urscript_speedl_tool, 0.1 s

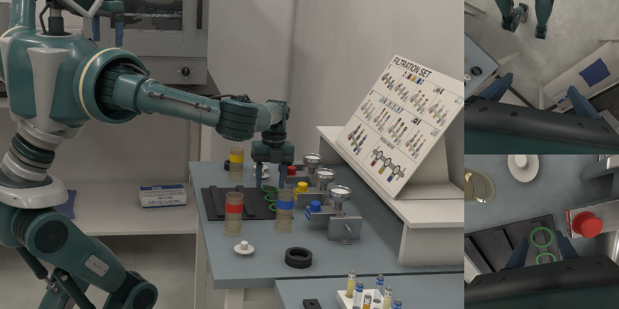R 137 599 1467, 0 100 0, 99 0 15, 54. L -375 272 1789, 0 100 0, -72 0 69, 110. Base. Camera 1391, 2 33 94, 100 -5 0

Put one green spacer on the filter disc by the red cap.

speedl(in_tool([0.003, -0.002, 0.015, 0.00, 0.00, 0.00]), a=5) # right
rq_move(130) # right
speedl(in_tool([0.000, 0.000, 0.000, 0.00, 0.00, 0.00]), a=5) # left
rq_move(0) # left
set_base([0.000, 0.000, 0.00])
